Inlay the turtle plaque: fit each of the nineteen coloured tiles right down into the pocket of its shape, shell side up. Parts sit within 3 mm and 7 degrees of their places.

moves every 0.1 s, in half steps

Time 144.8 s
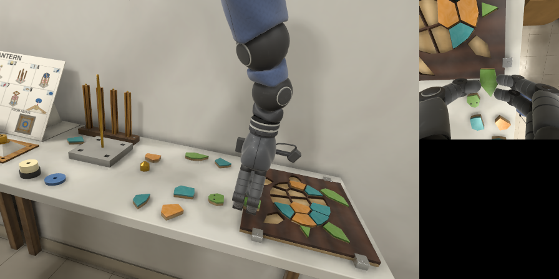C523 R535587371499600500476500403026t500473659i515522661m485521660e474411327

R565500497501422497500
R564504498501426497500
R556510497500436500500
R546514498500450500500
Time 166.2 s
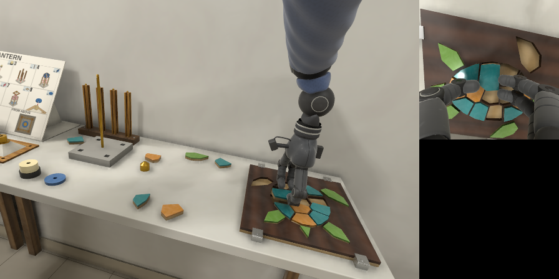C523 R566592390499600501510499599033t500471659i515526660m485527660e514468298

hold
hold
R497500499
R497502499500498500500
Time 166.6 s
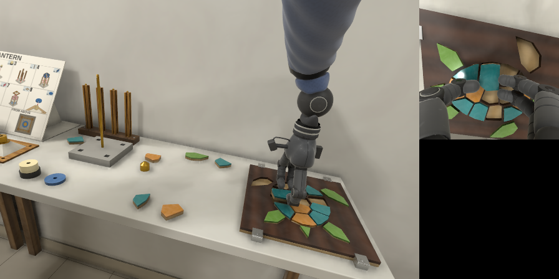C523 R566593391500600501510499599033t500471659i515526660m485527660e514468298

R496506497
R496506497
R496506497
R498504496
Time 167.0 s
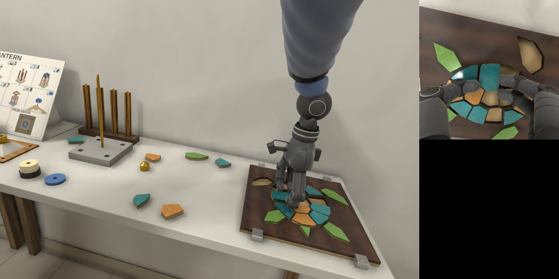C523 R566595391500600501509499600033t500471659i515526660m485527660e514469299

hold
R496498497
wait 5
R496496497
hold
hold
Rt500503499i500498499m500498500
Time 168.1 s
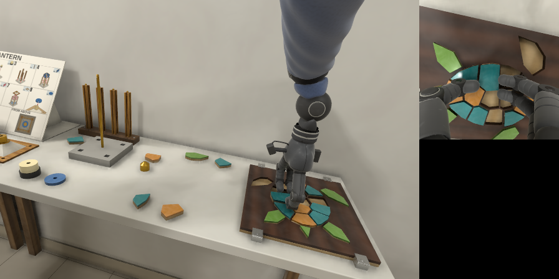C523 R565595390500600501509499600033t500471659i515526660m485527660e514469298

Rt500501500i500499500m500499500
Rt500499500i500501500m500501500
Rt500498500i500502500m500503500
Rt500496500i500504500m500504500
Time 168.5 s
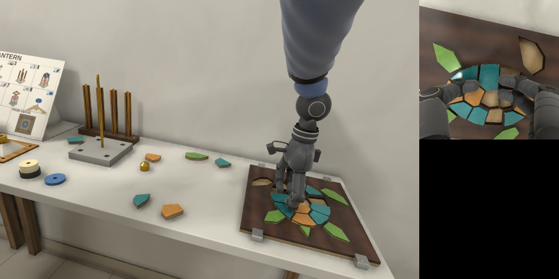C523 R565595391500600501509499600035t500469659i515527660m485528661e514469298

Rt500497500i500504500
Rt500499500
hold
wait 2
R496484497t500496499i500504500m500504499
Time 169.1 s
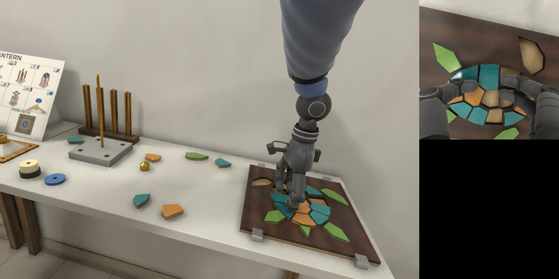C523 R565595390500600501510499600040t500468659i515530660m485531661e514469298

R494472501500502500500
R482460513500508500500t500497500
R468460529500514500500
R449468551500522500500
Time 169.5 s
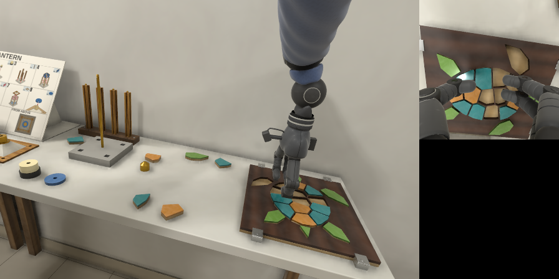C523 R561588395500600501517499599048t500464659i515534660m485534660e514468299

R437480566500528500500e501534544
R439492563500526500500e501538548
R449494551500524500500e503546538
R454496543500522500500
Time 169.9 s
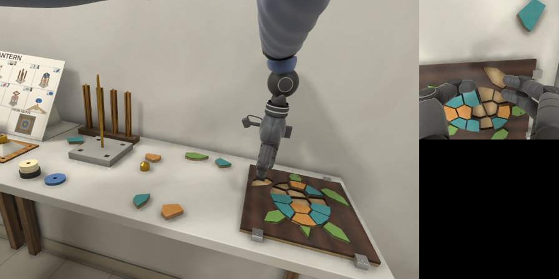C523 R549587408500600500536500593048t500464659i515534660m485534660e514474306

R456494542502522499500e492504544
R453494545502522499500e482470553
R449496547501522502500e473452562
R447496550501524502500e468448567
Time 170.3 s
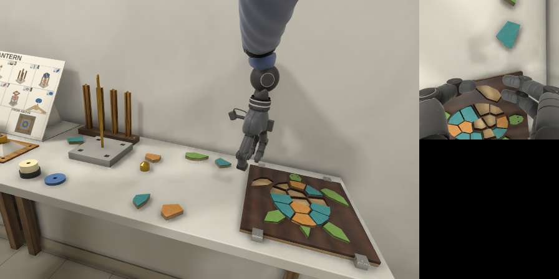C523 R539587419500600500551500586048t500464659i515534660m485534660e511469316

R441498558503526501500e467458569
R436500565503528501500e470478570
R440506560503526501500e478504564
R451512551503520501500e485518552
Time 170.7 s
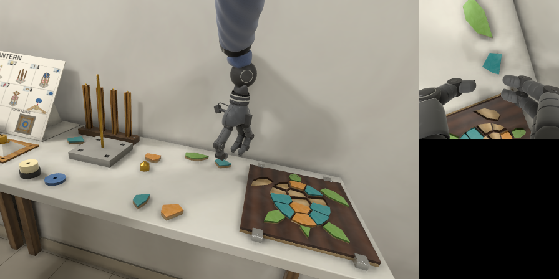C523 R528588431500600500566500576048t500464659i515534660m485534660e504462329

R468518531503512501500e491518536
R483516515503508501500e496518524
R490508503
hold
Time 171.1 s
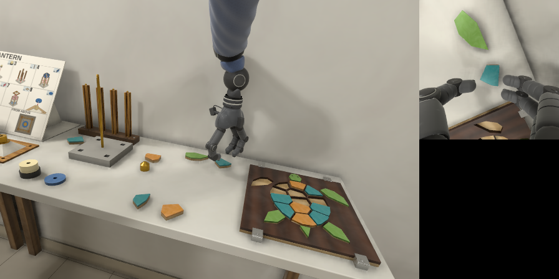C523 R524592436500600500571500571048t500464659i515534660m485534660e503465334

hold
hold
R499506498
R499516498
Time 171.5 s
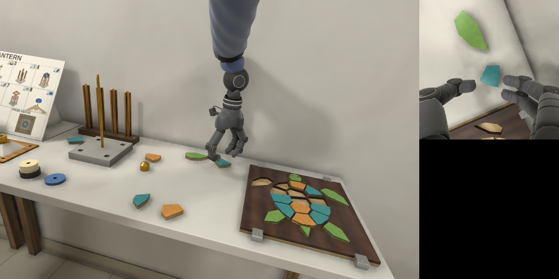C523 R524593436499600501571500571048t500464659i515534660m485534660e504465334

R499522498
R499522498
R498516496500500500500
R498508496
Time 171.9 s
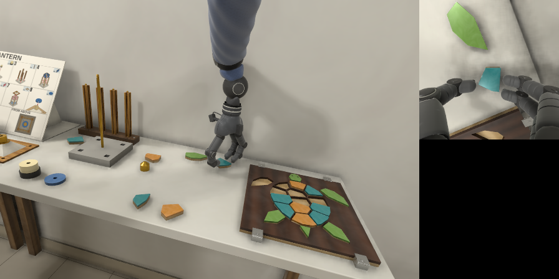C523 R524598436499600500571500571048t500464659i515534660m485534660e504467335

hold
hold
hold
Rt500504500i500495500m500495500
hold
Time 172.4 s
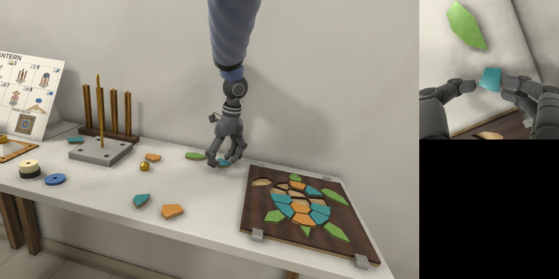C523 R524598436499600500571500571044t500466659i515532660m485532660e504468335

Rt500504500i500495500
Rt500506500i500495500m500495500
Ri500496500m500495500
Rt500499500i500499500m500500501
